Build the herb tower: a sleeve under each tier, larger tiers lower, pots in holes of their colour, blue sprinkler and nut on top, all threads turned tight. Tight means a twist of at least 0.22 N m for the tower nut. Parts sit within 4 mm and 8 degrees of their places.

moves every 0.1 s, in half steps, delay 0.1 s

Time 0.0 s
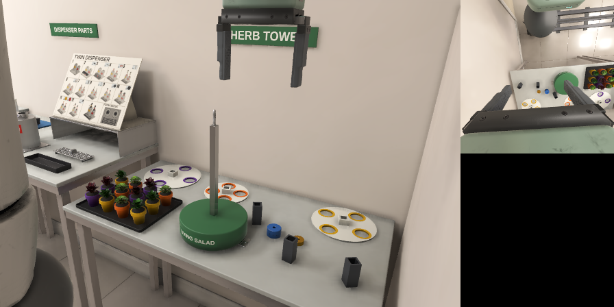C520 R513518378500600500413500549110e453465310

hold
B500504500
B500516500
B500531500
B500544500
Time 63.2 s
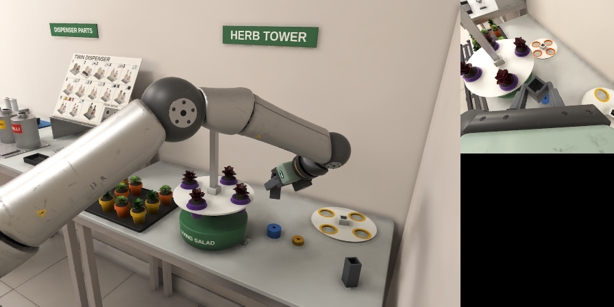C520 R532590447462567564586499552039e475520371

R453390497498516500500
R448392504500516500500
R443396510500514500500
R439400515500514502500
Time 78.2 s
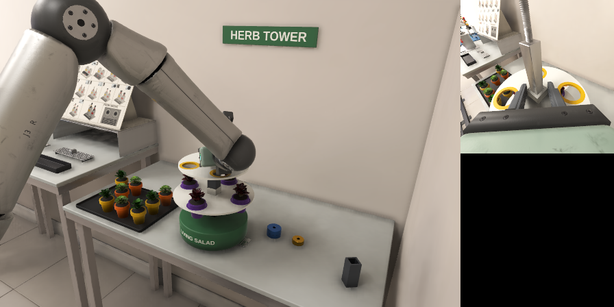C520 R491582458475541588596500527042e446500372

R500502500500500502512
hold
hold
hold
R505490487
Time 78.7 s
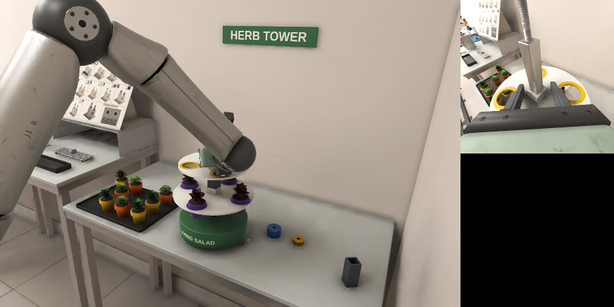C520 R491582458475540588596501527054e447500372

R510476467
R510460447500500498500
R507448437498500498500
R487450441493496495500
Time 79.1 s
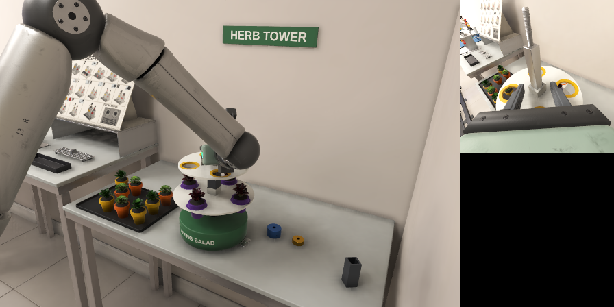C520 R493575450475541588596500527054e444495364

R457464456487488491500
R424486486478484486506
R403510517472480483500
R394524544472478481500
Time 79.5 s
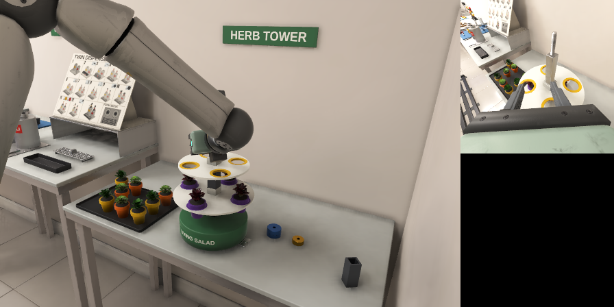C520 R485569443472550582594497534060e435490357

R400532559474480483500
R405536565476482485500
R409538570476482485500e473510545
R414540576478484484500
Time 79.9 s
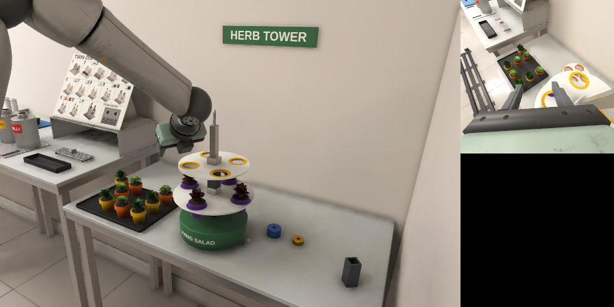C520 R462576454469569565587493549060e428488359

R416540578480484484500
R422542577480484486500
R424542581478484486500
R425544583478486486500
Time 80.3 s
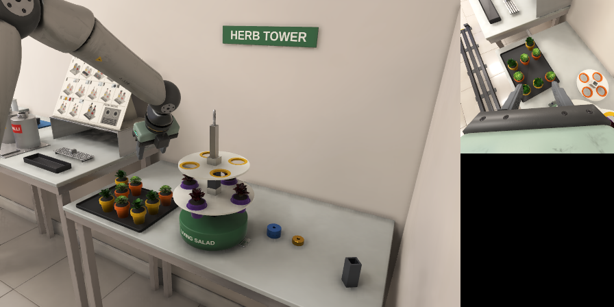C520 R442586473471583547578493562060e420495377

R426544581480486486500
R428546580482484486500
R431548584480484486500
R433550584481486488500
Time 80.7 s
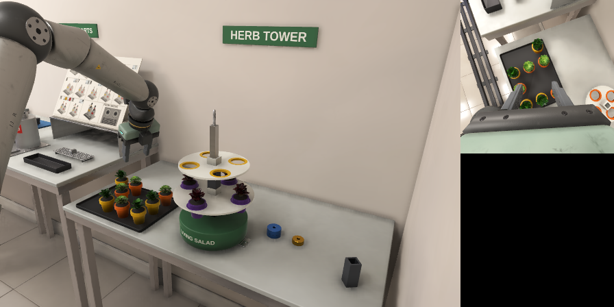C520 R426596491476592530569495572060e412510397

R435552584483486488500
R439554581487488489500
R443558581489490491500
R453556566493494495500
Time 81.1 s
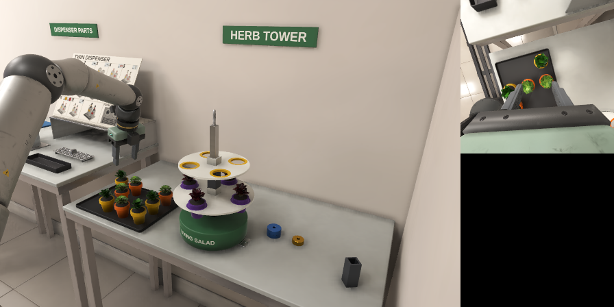C520 R411608509482597515562499579060e407535415

R467552544
R483532524502498500500
R495514511
hold
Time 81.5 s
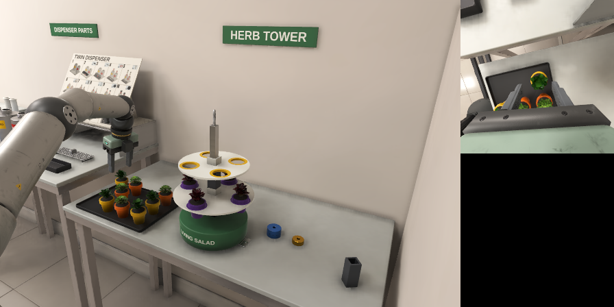C520 R405617517484598512560500580060e406547420

hold
hold
hold
hold
R498524504
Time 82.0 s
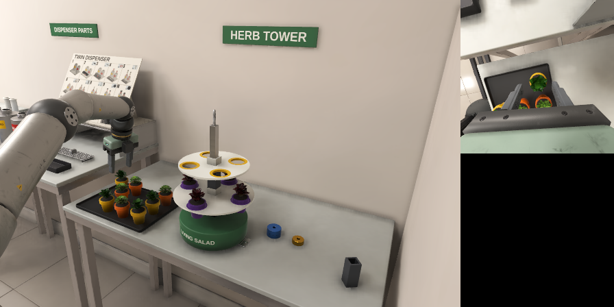C520 R405617517484598513560500580060e406547420

R499550506
R498560504498502500500
R498550502
R498530502
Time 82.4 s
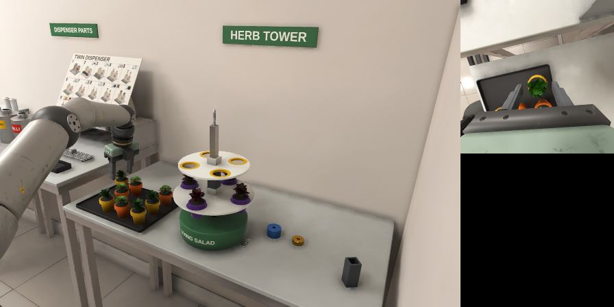C520 R405627518484598512560500580060e407554422

hold
hold
R500500500500500500482
hold
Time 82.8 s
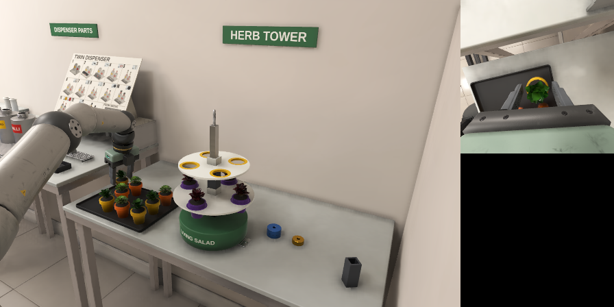C520 R405629518484598512560500580060e407555422

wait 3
R500500500500500500495
hold
hold
R500472500
R502440498
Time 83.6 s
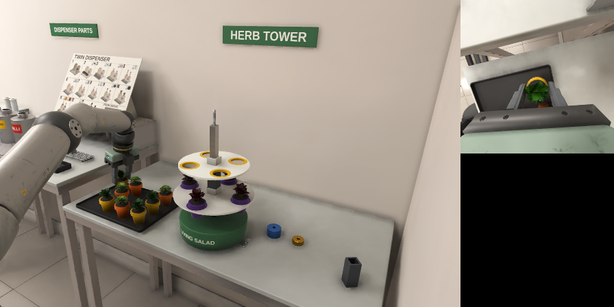C520 R405629518483598512560500580045e407554422

R510410485
R521398468
R532396446e493390453
R541404431e494388442
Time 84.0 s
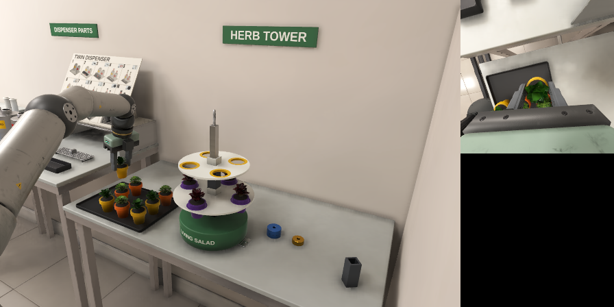C520 R408609513483598513560500580045e406535415

R550416422
R557424415
R563432413
R565436412
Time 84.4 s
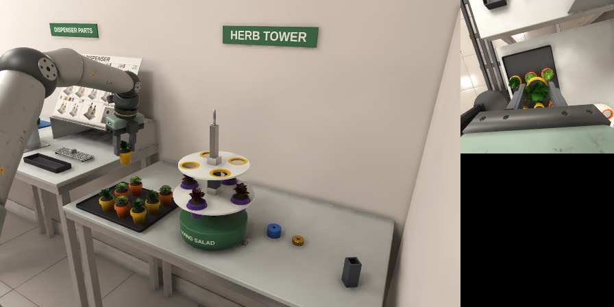C520 R419591496483598513560500580045e408514400

R569442412
R573444411
R575448411
R577452413
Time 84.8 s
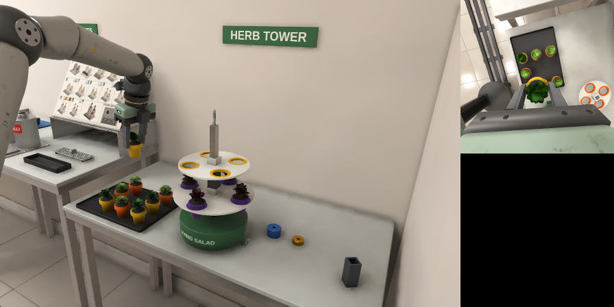C520 R432580479483598513560500580045e411503389

R579454415
R583454416
R588456420
R590460424
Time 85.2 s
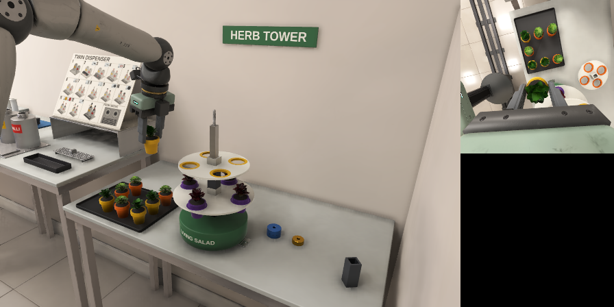C520 R452568458483598513560500580045e418493373

R597466429
R601468434
R609476446
R612488457
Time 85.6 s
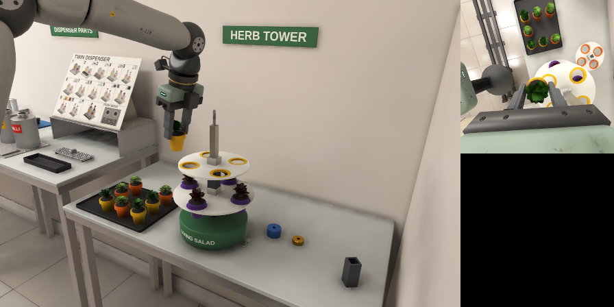C520 R471561445483598513560500580045e423491369

R602516479
R584540495
R553554504
R525554505
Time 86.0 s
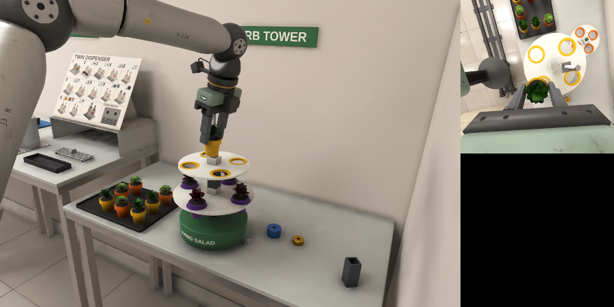C520 R493564439483598512560501580045e434497375

R506534503
hold
R498500500
hold
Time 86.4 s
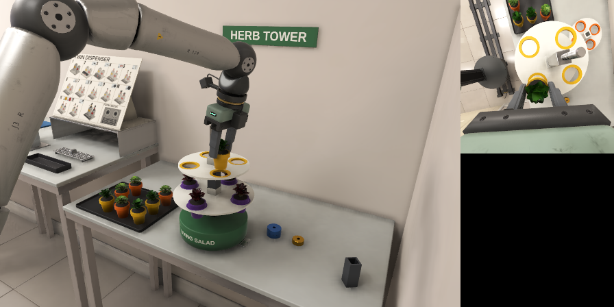C520 R497571440483598512560500580045e436499377

hold
hold
R500518500502500502500e497504508
R500538500e499506510
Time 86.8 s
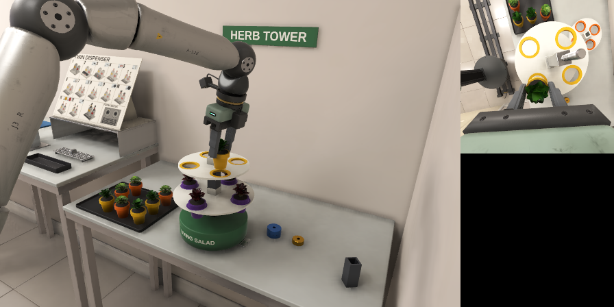C520 R496573440483598513560500580045e436499378

R500546500
R500542498
R500532500
R500524502
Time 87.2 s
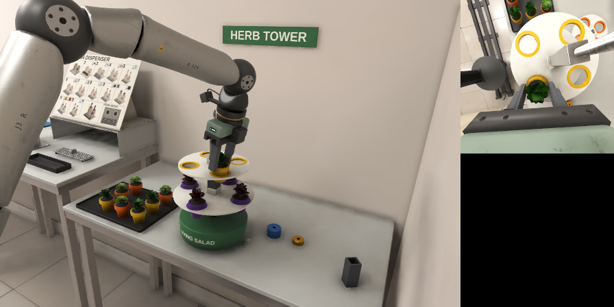C520 R496582440483598513560500580045e436501380

R498512500
hold
R500500500
hold
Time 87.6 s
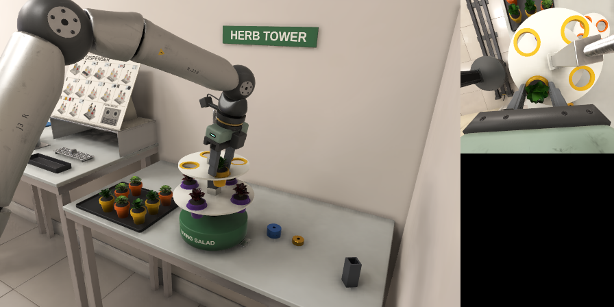C520 R496583440483598513560500580045e437501380

hold
hold
R500500500500500502513
hold
R500502500500500500500
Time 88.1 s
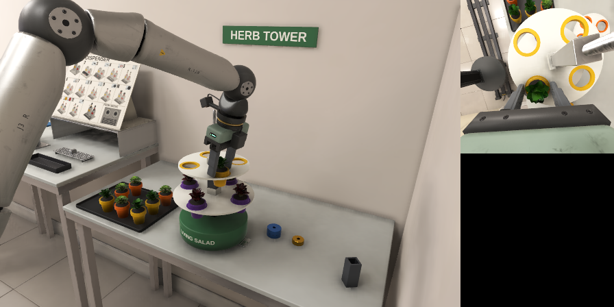C520 R496583440482597513560500580058e437501380

hold
R502486498
R506458495
R503436494
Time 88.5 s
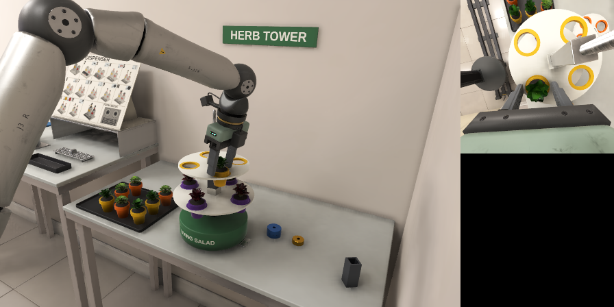C520 R497581439482598513560500580058e437501380

R497428490
R474440485500492496500
R441466478497480488500
R412496484494468483500
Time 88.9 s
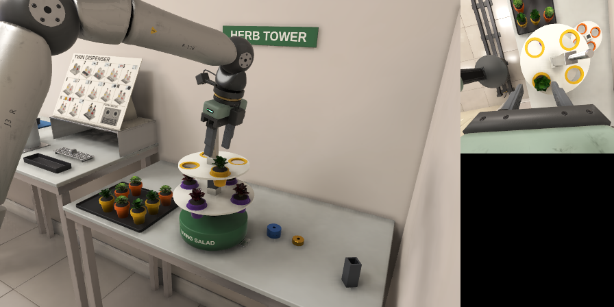C520 R493568437484598512557499582058e434497375

R399522497494462479500
R397540513494460479500
R398548527494462479500
R405554537494464481500
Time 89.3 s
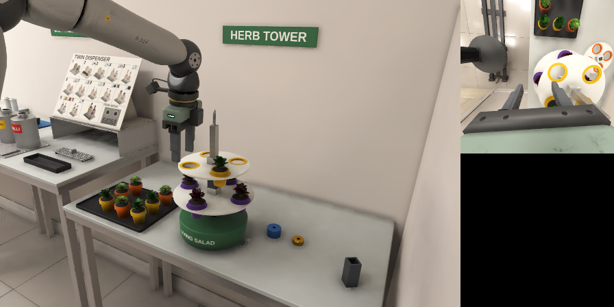C520 R468575438499600505528496596058e419489365

R410560544494464481500
R419564551496464480500
R424566557496464480500
R428570558496468482500
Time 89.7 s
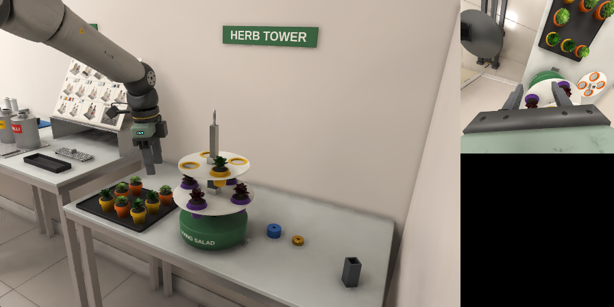C520 R450588449514599503500497600058e412492371

R434576562496476486500
R442582559497484492500
R452590556500492496500
R464584542
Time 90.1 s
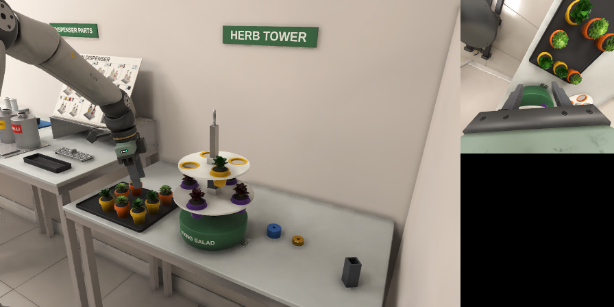C520 R437607461521598503486500599058e405501386

R482568522
R495544509
hold
R500502500
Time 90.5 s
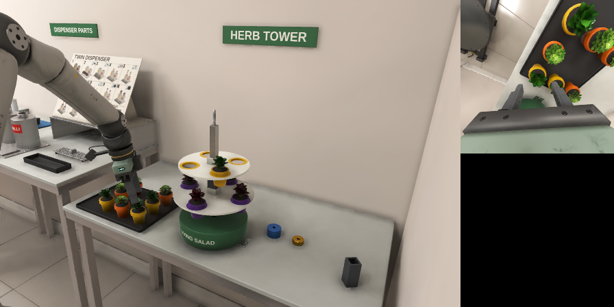C520 R434617465521598503486500599058e404506392

hold
R500500500
hold
hold
R502526502
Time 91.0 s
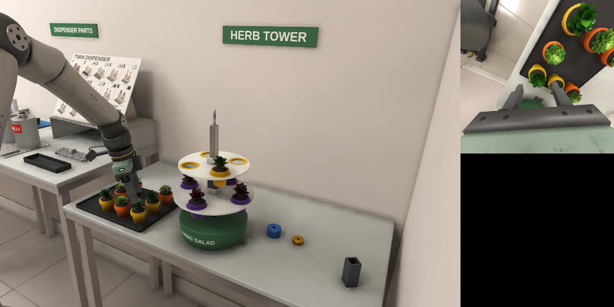C520 R434617465520598503486500599058e404506392

R502552502
R504560502
R504550500
R502530500
